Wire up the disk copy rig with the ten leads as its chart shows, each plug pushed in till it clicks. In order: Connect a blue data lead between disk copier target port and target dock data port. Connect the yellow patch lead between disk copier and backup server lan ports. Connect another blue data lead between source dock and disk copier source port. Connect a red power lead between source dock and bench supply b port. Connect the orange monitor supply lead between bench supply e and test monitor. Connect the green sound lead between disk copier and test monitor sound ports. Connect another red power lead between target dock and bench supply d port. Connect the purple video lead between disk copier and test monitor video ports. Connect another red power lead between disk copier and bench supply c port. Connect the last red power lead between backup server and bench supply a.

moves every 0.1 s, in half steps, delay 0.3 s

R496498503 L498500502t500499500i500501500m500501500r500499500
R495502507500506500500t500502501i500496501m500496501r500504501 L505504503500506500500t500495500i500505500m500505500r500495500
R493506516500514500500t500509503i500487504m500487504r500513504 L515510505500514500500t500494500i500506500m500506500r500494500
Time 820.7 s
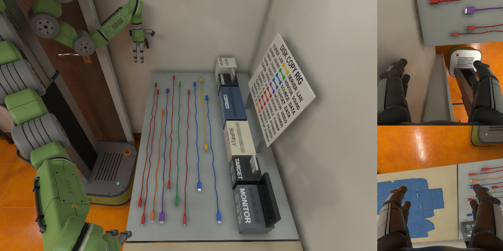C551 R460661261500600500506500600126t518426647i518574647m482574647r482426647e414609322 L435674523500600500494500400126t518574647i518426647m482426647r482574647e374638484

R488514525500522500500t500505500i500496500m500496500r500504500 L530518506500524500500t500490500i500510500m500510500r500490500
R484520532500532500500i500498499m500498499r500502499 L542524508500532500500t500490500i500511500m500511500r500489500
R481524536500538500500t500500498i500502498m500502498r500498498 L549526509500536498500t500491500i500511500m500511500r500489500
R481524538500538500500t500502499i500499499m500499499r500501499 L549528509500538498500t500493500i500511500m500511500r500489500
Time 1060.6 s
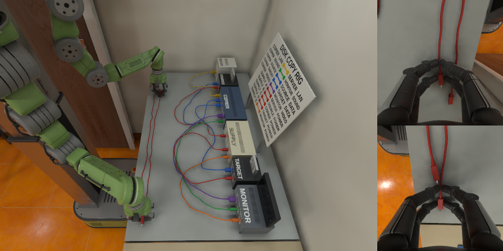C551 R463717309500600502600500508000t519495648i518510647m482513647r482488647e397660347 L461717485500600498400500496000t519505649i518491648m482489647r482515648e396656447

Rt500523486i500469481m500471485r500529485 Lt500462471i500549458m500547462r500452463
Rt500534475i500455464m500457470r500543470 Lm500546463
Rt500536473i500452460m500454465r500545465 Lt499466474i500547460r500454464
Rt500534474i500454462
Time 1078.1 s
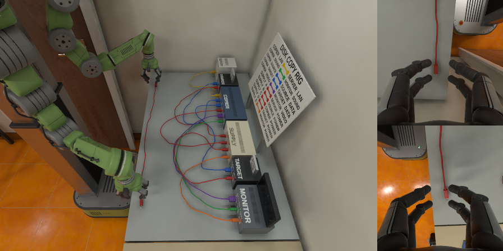C551 R455704326501600504600499502034t518475647i518525647m482525647r482475647e393659363 L450704500502600497400501496034t518525646i518475647m482475647r482525646e387655463

hold
hold
hold
hold
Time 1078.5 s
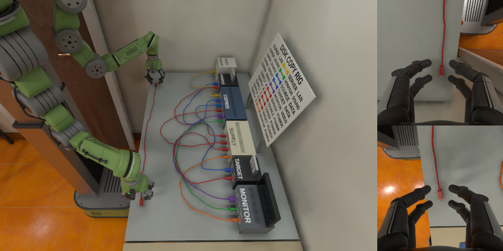C551 R458706326500600504600500502034t518475647i518525647m482525647r482475647e393659363 L454705500500600497400500497034t518525646i518475647m482475647r482525646e388655462

hold
hold
R502510502500492500500t500503500i500497500m500497500r500504500 L502516502t500498500i500503500m500503500r500498500
R502522504498484500500t500505500i500495500m500494500r500506500 L500530502t500495500i500505500m500505500r500496500
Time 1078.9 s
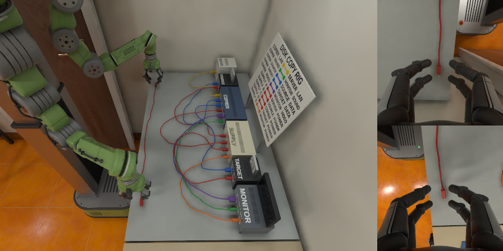C551 R457705326500600504600499502034t518475647i518525647m482525647r482475647e393659362 L452705500501600497400500497034t518525646i518475647m482475647r482525646e388655463

R502530506498480500500i500495500 L500536502
R504532504498482500500t500501500i500498499m500498499r500502499 L500534502502500500500t500496500i500505500m500504500r500496500
R504532502498488500500t500507498i500490497m500490497r500511496 L502528500i500503499m500503499
R502528500t500502500i500498500m500498500r500501500 L500524500t500491497i500513496m500513496r500487496
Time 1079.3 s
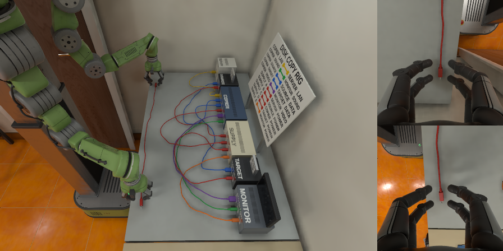C551 R458709327499600503599500512026t518479647i518521647m482521647r482480647e393660363 L453710501500600497400500497026t518521646i518479647m482479647r482522646e388656463

R500524502t500504499i500494499m500494499r500506499 L500520500t500499500i500502500m500502500r500499500
R498518500t500499501i500503501m500503501r500496501 L498516500t500494498i500509497m500509497r500491497
R496510500i500502501r500497501 L498510500t500504502i500494502m500494502r500504502
Rm500503501
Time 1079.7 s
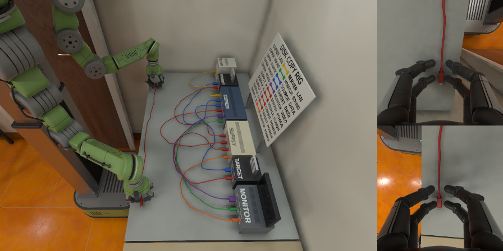C551 R459715327499600502599501517017t518483646i518516646m482516646r482485645e393660363 L454715501500600498400500497014t518515645i518486645m482486645r482516645e388657463

Lr500505502
Rt500502500i500498500m500498500r500502500 Lt500498500i500501501m500501501r500499501
R498500500t500505500i500495500m500496500r500505500 Lt500495500i500504501m500504501r500496501
R498502500m500495500 Lt500495500
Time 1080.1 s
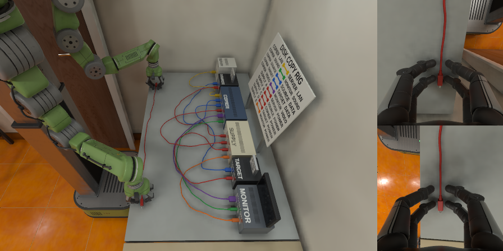C551 R459717327499600502599500517020t518482646i518518647m482518646r482483646e392660363 L454717501500600498400500496018t518518647i518483646m482483646r482517646e388657463

Rt500505500i500495500m500496500r500505500 Lt500495500i500505500m500505500r500495500
Rt500505500i500495500m500496500r500505500 Lt500495500i500506500m500506500r500494500
Rt500505500i500495500m500495500r500505500 L498502500t500495500i500506500m500506500r500494500
Rt500505500i500495500r500505500 Lt500495500i500506500m500501500r500499500
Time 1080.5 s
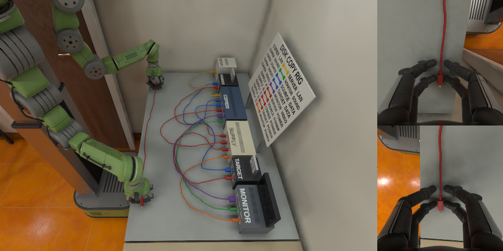C551 R459717327499600502599500517012t518486646i518514647m482515646r482485647e392660363 L454717501500600498400500497012t518513647i518486647m482486647r482515647e388657463

Rt500505500i500495500m500501500r500501500 Lt500495500i500506499r500499499
Rt500504500i500495500 Lt500495500i500506500
Rt500509496i500486493m500484493r500517493 Lt500494499i500507499
Rt500522487i500468479m500465480r500535480 Lt500493499
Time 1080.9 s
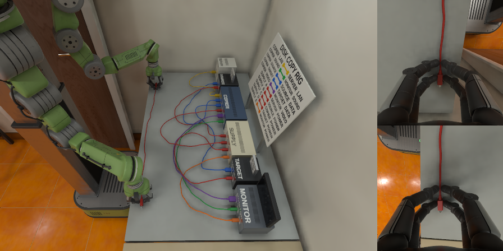C551 R459717327499600502599500517001t518492647i518509647m482513647r482487647e392660363 L454717501500600498400500497000t518508647i518492647m482488648r482513648e388657463

Rt500532476i500455462m500452464r500547464 Lt500490495i500513493m500512495r500488495
Rt500533476i500456462m500453464r500548463 Lt500477486i500532479m500531482r500469483
Rt500531477m500454464 Lt500466476i500546462m500545467r500455468
Lt500464473i500548458m500547463r500453464
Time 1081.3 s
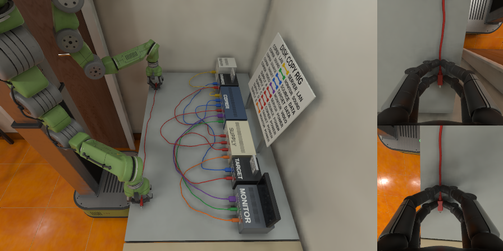C551 R459717327499600502599500517000t518496645i518505646m482510646r482489646e392660363 L454717501500600498400500497000t518506648i518493648m482488647r482513647e388657463

Ri500457463
Rt500530478 Lt500467475
hold
hold
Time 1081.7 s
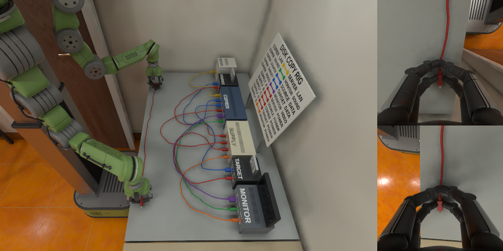C551 R459717327499600502599500517000t518497645i518506646m482510646r482489646e392660363 L454717501500600498400500497000t519503646i518494647m482490646r482511646e388657463

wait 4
R500494502 L500494500
R500486502 L500486498
R498476504 L500476496
R496472508 L498470492
R496468512 L498468488
R496468514 L498470486
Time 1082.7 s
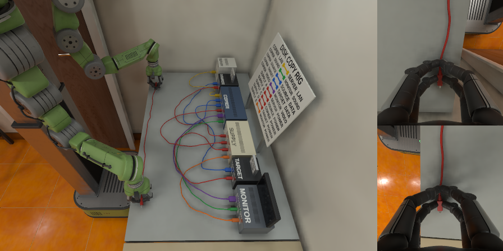C551 R459715327499600502599500517000t518497645i518506646m482510646r482489646e392660363 L454715500500600498400500497000t519503646i518494647m482490646r482511646e388657463

R496474514 L498474486
R498480512 L498480488
R498488506 L498488492
hold
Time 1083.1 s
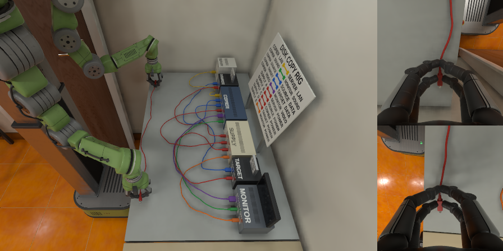C551 R458709330499600502599500517000t518497645i518506646m482510646r482489646e391660364 L454708498500600498400500496000t519503646i518494647m482490646r482511646e387656462

R498500500502500500500
hold
hold
hold
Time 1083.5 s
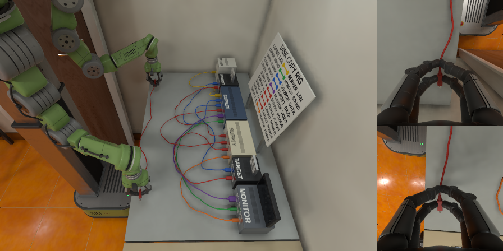C551 R458707331499600503599500517000t518496645i518506646m482510646r482489646e391659364 L454707497500600498400500497000t519503646i518494647m482490646r482511646e387655462

hold
R496498500
hold
R496500500 L496498500
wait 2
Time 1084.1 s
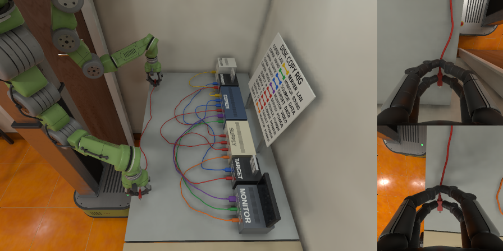C551 R458707331499600503599500517000t518496645i518506646m482510646r482489646e391659364 L454707497500600498400500497000t519503646i518494647m482490646r482511646e387655462

hold
hold
hold
R498498500
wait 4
B502501500
B512505500
B525510500
B538515500
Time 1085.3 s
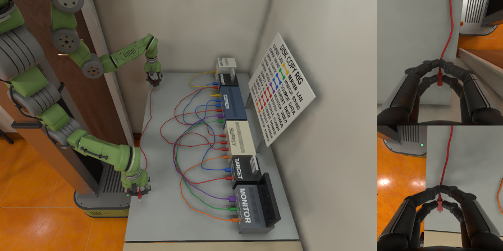C551 R458707331499600503599500517000t518496645i518505646m482510646r482489646e391659364 L454707497500600498400500497000t519503646i518494647m482490646r482511646e386655462

B546518500
B549520500
B546519500
B537515500
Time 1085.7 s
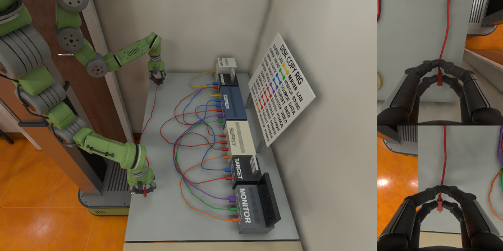C551 R468707335500600503599499517000t518496645i518505646m482510646r482489646e405659370 L464706501501600498400501497000t519503646i518494647m482490646r482511646e401655468

B524510500
R486496496500500498500 B511504500
hold
hold
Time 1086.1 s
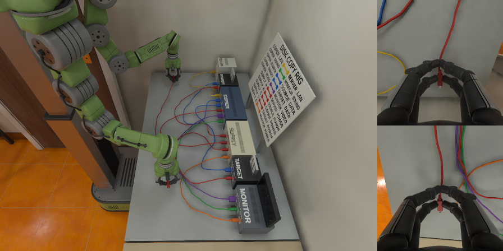C551 R487708343499600503599501517000t518496645i518505646m482510646r482489646e419659376 L483708509499600497400499497000t519503646i518494647m482490646r482511646e414655474

hold
hold
hold
R502500502
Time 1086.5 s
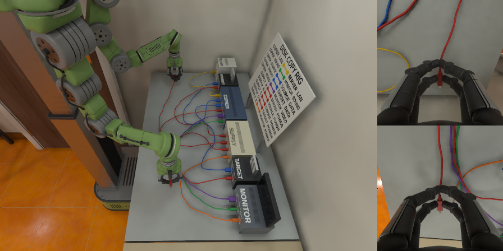C551 R487707344500600503599500517000t518496645i518505646m482510646r482489646e421659377 L483706509500600498400500497000t519503646i518494647m482490646r482511646e416655475

hold
hold
hold
hold
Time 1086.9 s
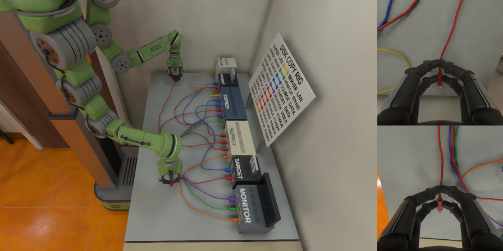C551 R489707344499600502599500517000t518496645i518505646m482510646r482489646e422659377 L484707510500600498400500497000t519503646i518494647m482490646r482511646e417655475

hold
R508496512500492500500 L508498502500508500500
R515494526500484500500 L516494504500518500500
R525490541500476500500 L526488509500528500500
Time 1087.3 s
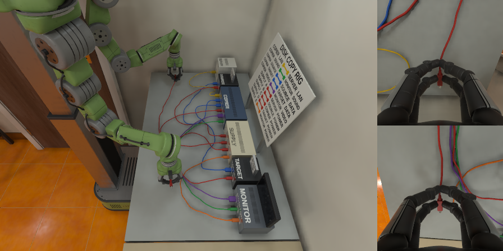C551 R488707344499600503599500517000t518496645i518505646m482510646r482489646e422659377 L484707510500600498400500497000t519503646i518494647m482490646r482511646e417655475

R530486551500470500500 L532488511500534500500
R534484557500466498500 L536486511500536500500
R536486557500466498500 L536486509500538500500
R536488559500464500500 L536488509500538500500
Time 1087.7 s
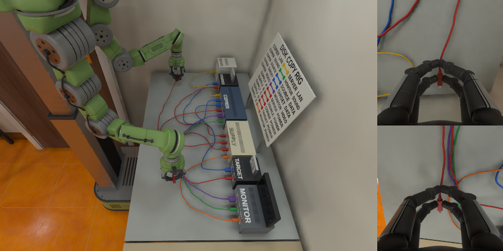C551 R491706349499600502596501527000t518496645i518505646m482510646r482489646e423659376 L487706511500600498400500508000t519503646i518494647m482490646r482511646e420655477

R534488557500464500500 L536490511500538500500
R534492557502464498500 L536492511500538498500
R536496559502466498500 L536494511500538498500
R534498559502466498500 L536498511500538500500
